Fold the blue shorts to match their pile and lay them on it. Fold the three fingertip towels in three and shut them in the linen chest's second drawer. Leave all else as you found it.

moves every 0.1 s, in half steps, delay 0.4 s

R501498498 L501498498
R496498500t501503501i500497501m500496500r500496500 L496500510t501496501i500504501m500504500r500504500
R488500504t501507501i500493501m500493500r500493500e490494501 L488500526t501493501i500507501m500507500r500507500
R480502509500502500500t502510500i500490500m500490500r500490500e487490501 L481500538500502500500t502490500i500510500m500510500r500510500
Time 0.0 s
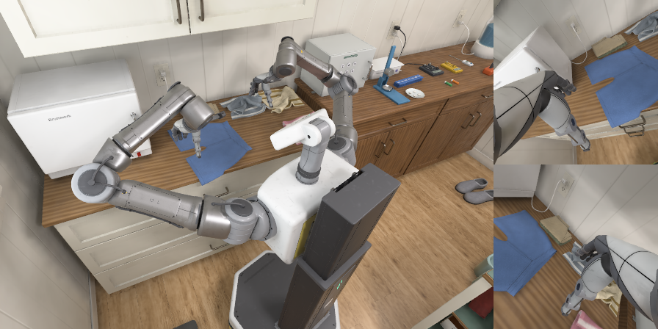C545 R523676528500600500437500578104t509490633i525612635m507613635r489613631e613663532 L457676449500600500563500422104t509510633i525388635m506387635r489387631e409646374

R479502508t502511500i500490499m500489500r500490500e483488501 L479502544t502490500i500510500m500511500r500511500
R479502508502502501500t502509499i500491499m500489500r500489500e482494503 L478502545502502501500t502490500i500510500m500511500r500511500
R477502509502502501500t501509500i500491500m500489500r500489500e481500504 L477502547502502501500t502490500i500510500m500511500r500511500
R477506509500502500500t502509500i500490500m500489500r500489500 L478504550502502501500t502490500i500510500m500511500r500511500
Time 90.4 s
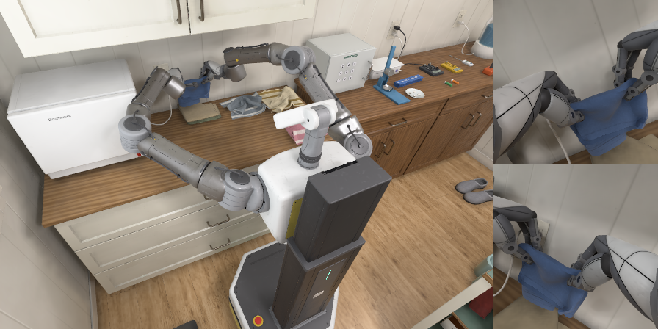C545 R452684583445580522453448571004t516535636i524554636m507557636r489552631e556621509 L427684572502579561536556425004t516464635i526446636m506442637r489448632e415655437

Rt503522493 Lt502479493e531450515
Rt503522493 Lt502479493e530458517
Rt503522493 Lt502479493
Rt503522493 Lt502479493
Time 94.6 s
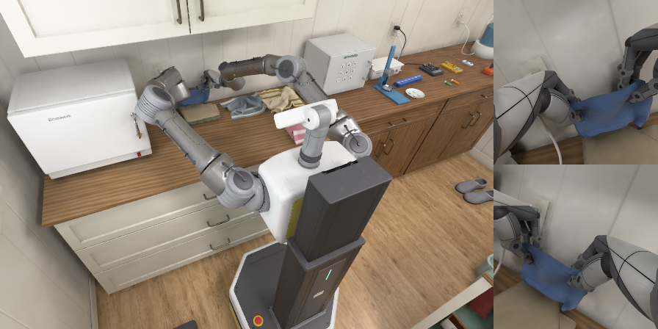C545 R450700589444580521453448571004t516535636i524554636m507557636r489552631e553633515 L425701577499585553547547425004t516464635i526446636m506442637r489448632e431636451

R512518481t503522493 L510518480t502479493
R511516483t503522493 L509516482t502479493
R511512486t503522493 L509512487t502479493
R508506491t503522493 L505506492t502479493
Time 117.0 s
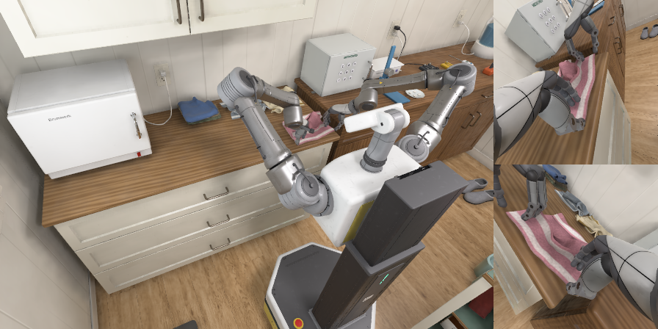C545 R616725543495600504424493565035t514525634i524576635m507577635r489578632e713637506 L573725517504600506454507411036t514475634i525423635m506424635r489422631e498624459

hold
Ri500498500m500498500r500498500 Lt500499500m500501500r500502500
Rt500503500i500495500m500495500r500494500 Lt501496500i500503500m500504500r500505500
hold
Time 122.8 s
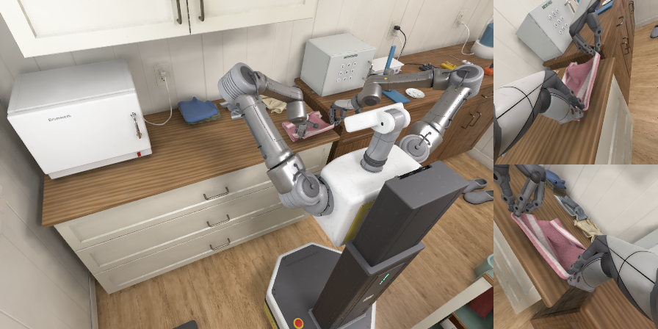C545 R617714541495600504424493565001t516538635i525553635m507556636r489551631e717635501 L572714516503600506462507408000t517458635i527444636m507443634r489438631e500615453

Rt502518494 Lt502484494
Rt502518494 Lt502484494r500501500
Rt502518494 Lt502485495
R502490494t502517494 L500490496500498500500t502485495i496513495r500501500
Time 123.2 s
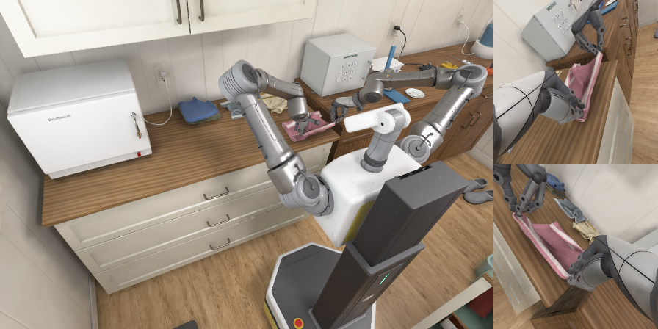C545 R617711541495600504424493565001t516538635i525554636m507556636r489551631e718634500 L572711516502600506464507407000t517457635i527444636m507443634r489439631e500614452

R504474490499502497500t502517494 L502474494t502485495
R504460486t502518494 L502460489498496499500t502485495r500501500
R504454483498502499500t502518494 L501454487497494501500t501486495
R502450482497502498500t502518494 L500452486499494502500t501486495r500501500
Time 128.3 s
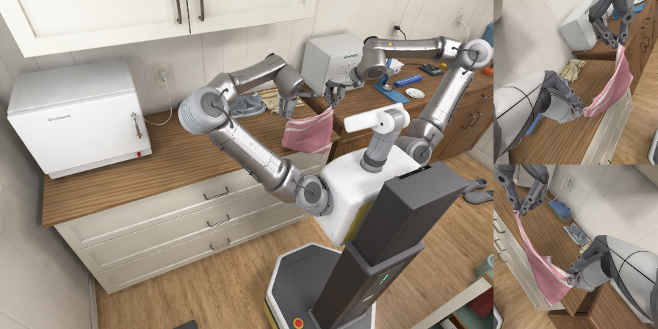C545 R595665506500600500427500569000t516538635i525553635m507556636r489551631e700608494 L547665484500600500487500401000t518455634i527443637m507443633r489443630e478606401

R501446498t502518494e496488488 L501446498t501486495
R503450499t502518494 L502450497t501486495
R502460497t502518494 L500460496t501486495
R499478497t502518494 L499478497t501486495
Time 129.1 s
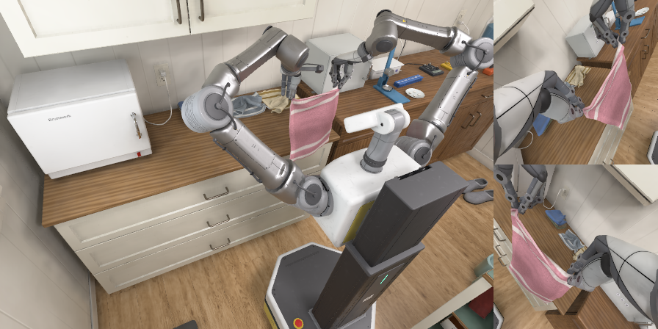C545 R595642505500600500427500569000t516538635i525553635m507556636r489551631e700605490 L547641483500600500487500401000t518455634i527443637m507443633r489443630e481603398

Rt502518494 Lt501486495
R502498497t502518494 L502498497t501486495
R502498497t502518494 Lt501486495
Rt502518494 Lt501486495
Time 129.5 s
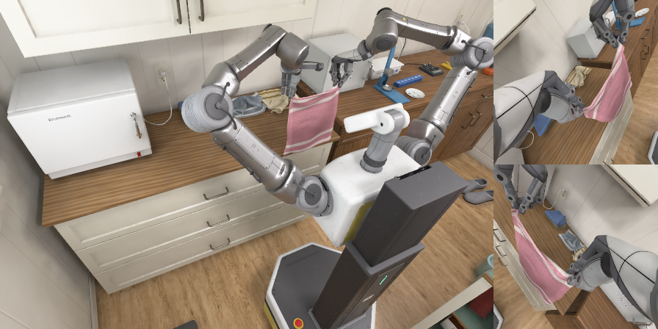C545 R595641506500600500427500569000t516538635i525553635m507556636r489551631e700605490 L547641483500600500487500401000t518455634i527443637m507443633r489443630e481603398

Rt502518494 Lt501486495
Rt502518494 Lt501486495
Rt502518494 Lt501486495
Rt502518494 Lt501486495
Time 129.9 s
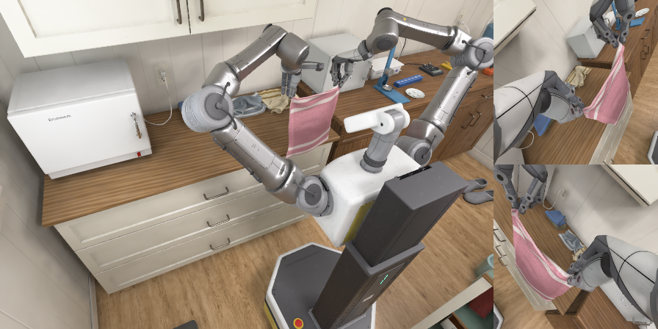C545 R595641505500600500427500569000t516538635i525553635m507556636r489551631e700605490 L547641483500600500487500401000t518455634i527443637m507443633r489443630e482603398

Rt502518494 Lt501486495
Rt502518494 Lt501486495
Rt502518494 Lt501486495
Rt502518494 Lt501486495
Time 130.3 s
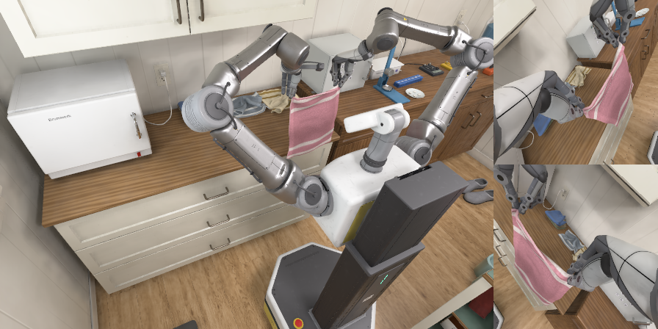C545 R595641505500600500427500569000t516538635i525553635m507556636r489551631e700605490 L547641483500600500487500401000t518455634i527443637m507443633r489443630e482603398

Rt502518494 Lt501486495
Rt502518494 Lt501486495
Rt502518494 Lt501486495
Rt502518494 Lt501486495
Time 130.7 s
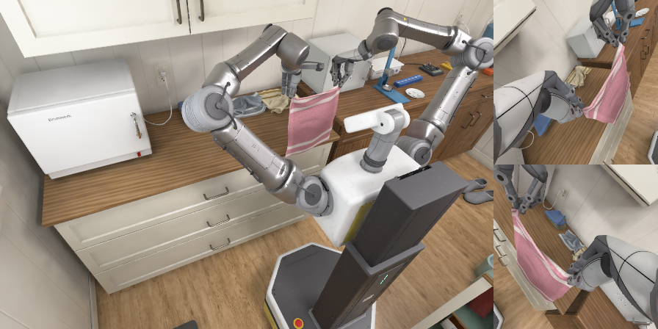C545 R595641505500600500427500569000t516538635i525553635m507556636r489551631e700605490 L547641483500600500487500401000t518455634i527443637m507443633r489443630e482603398

Rt502518494 Lt501486495
Rt502518494 Lt501486495
Rt502518494 Lt501486495
Rt502518494 Lt501486495
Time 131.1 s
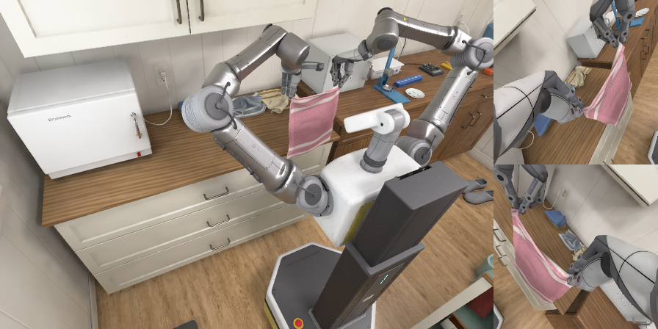C545 R595641505500600500427500569000t516538635i525553635m507556636r489551631e700605490 L547641483500600500487500401000t518455634i527443637m507443633r489443630e482603398

Rt502518494 Lt501486495
Rt502518494 Lt501486495
Rt502518494 Lt501486495
Rt502518494 Lt501486495
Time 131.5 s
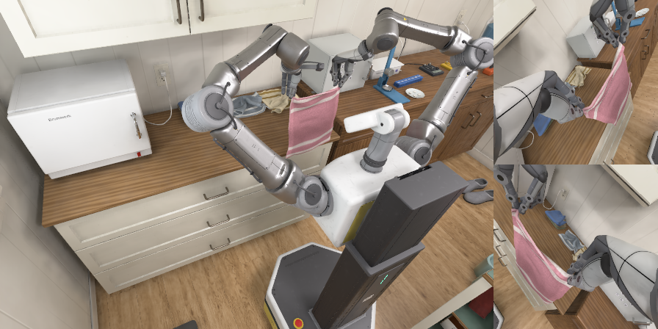C545 R595641505500600500427500569000t516538635i525553635m507556636r489551631e700605490 L547641483500600500487500401000t518455634i527443637m507443633r489443630e482603398

Rt502518494 Lt501486495
Rt502518494 Lt501486495
Rt502518494 Lt501486495
R501508498t502518494 L501508498t501486495
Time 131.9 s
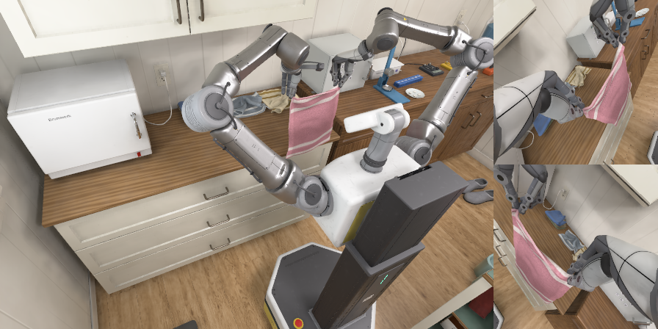C545 R595641505500600500427500569000t516538635i525553635m507556636r489551631e700605490 L547641483500600500487500401000t518455634i527443637m507443633r489443630e482603398

R501524498t502518494 L501524498t501486495e498502499
R500536500t502518494 L500536500t501486495e496504500
R500540500t502518494 L500538500t501486495e492506505
R499540502t502518494 L500542500t501486495e493508507
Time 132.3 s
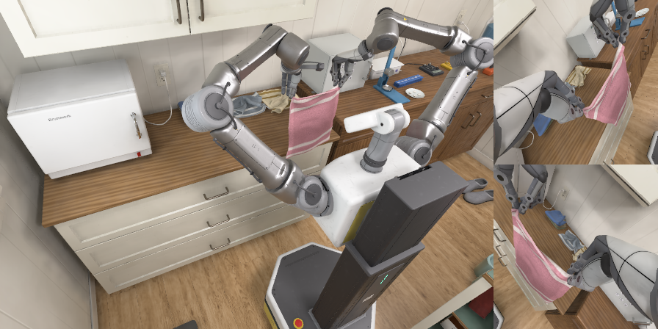C545 R595642505500600500427500569000t516538635i525553635m507556636r489551631e700605490 L547642483500600500487500401000t518455634i527443637m507443633r489443630e481603398

R499540502t502518494 L499544502t501486495e493508507
R498542503t502518494 L497542505t501486495e494508510
R496544507t502518494 L496542507t501486495e494508513
R494544513t502518494 L494544513t501486495e494508517
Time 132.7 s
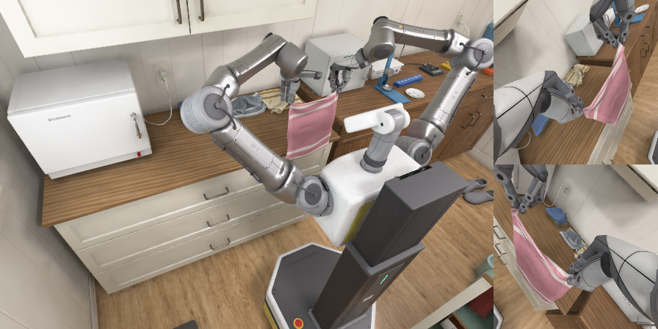C545 R595651506500600500427500569000t516538635i525553635m507556636r489551631e701607491 L547651484500600500487500401000t518455634i527443637m507443633r489443630e480604399

R492544521t502518494 L489544521t501486495e493510522
R487544527t502518494 L487544527t501486495e494510527
R484544533t502518494 L485544531t501486495e495510530
R483542534502500501500t502518494 L484542533501498498500t501486495e496510528
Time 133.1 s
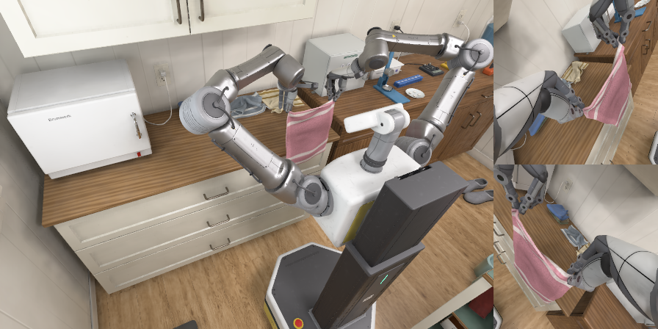C545 R594660508500600500427500569000t516538635i525553635m507556636r489551631e700608493 L546660485500600500487500401000t518455634i527443637m507443633r489443630e479605400

R484540533503500502500t502518494 L483540534503496499500t501486495
R486540534505502503500t502518494 L483540534507494500500t501486495
R485538535506502506500t502518494 L485538535509492501500t501486495
R484538537506502506500t502518494e479506518 L482538536507490500500t501487495
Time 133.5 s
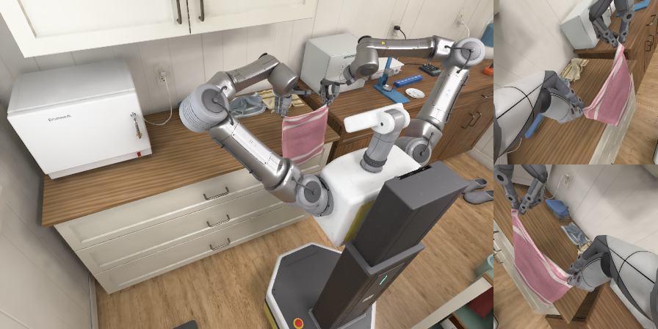C545 R591671516500600500427500569000t516538635i525553635m507556636r489551631e696609499 L542671493500600500487500401000t518455634i527443637m507443633r489443630e478608407

R482538539506502506500t502518494e477504518 L481538540507490500500t501487495
R480536542506502506500t502518494 L479536541510490499500t501487495
R481536545507502507500t502518494 L479536541510490499500t501486495
R482536543507502507500t502518494 L480536542509490501500t501486495
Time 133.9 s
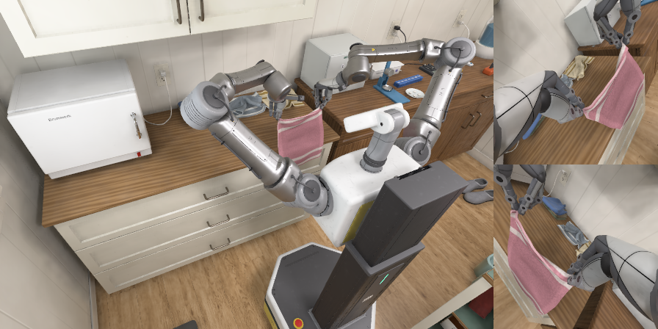C545 R587679523497600503428496569000t516538635i525553635m507556636r489551631e693611502 L539679501500600504492504400000t518455634i527443637m507443633r489443630e478609411

R480534542506502506500t502518494 L480534542509490501500t501487495e513504539
R479532544504502505500t502518494 L479532544509492501500t501487495e511506538
R479532544505502503500t502518494 L479534544t501487495
R479532544t502518494 L479534544t501487495
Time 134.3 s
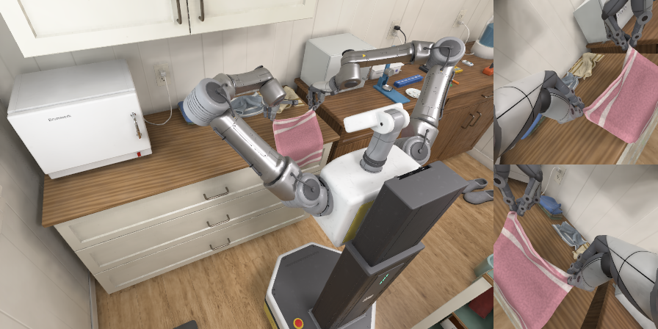C545 R583688533493600507429490570000t516538635i525553635m507556636r489551631e688613507 L534688511501600509500509400000t518455634i527443637m507443633r489443630e479611418

R479532544t502518494e465516525 L478532543t501487495
R479532544t502518494e466518523 L479530544t501487495
R481530545t502518494e468522525 L479530544t501487495
R481528545t502518494e468524525 L479528544t501487495
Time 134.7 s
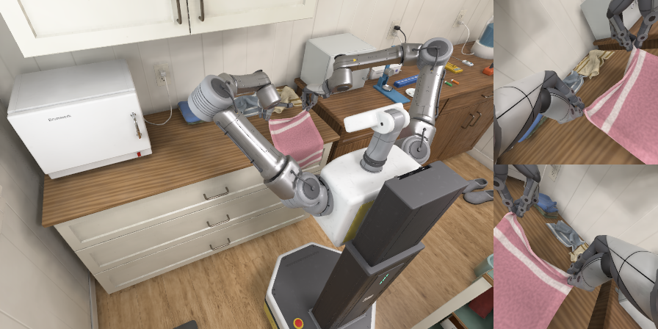C545 R577696545491599510430486571000t516538635i525553635m507556636r489551631e680617513 L529697522500599513504513401000t518455634i527443637m507443633r489443630e481614428

R479524544t502518494e468522525 L479524544t501487495
R480522542t502518494e469524523 L480522542t501487495
R481520540t502518494 L479520541t501487495
R481518540t502518494 L480520542t501487495
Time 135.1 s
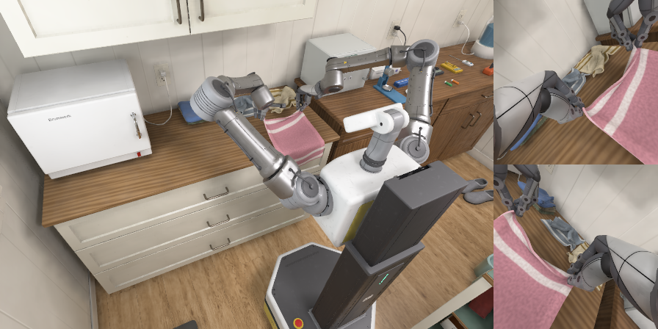C545 R573704555491599510430487571000t516538635i525553635m507556636r489551631e673621518 L524704533499599513504513401000t518455634i527443637m507443633r489443630e481620436

R480518542t502518494 L481518540t501487495
R481516540t502518494 L480516539t501487495
R481514538t502518494 L482514539t501487495
R484512537t502518494 L484512537t501488496
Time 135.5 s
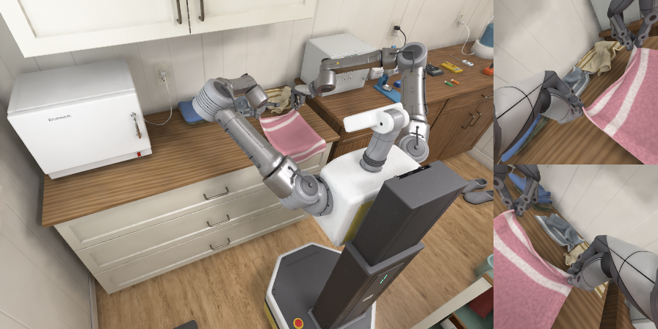C545 R568709565491599510430487571000t516538635i525553635m507556636r489551631e667626523 L520709543499599513504513401000t518455634i527443637m507443633r489443630e481625443

R484512537t502518494 L483512534t501489496r500499500
R485510535t502518494 L483510534t501489496e506526525
R485508531t502518494 L484508533t501489496i497508496
R489504521t502518494 L489506524t501489496
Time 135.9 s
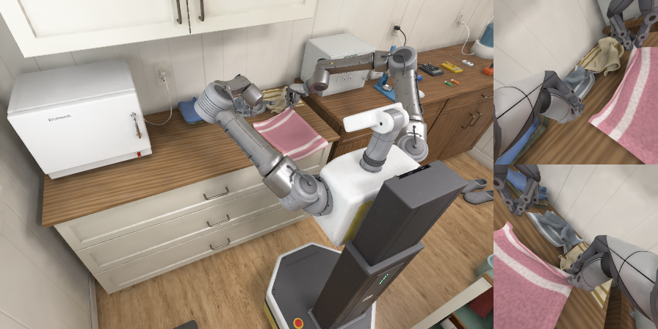C545 R564713574491599510430487571000t516538635i525553635m507556636r489551631e663632527 L516713552499599513504513401000t518453633i526445636m507443634r489443630e481632448

R495500508t502518494 Lt501489496
Rt502518494 Lt500493498i498507498m500500501r500499501
Rt502518494 Lt500499500i499504499m500499501r500498501
Rt502518494 Lt500500499i499504499
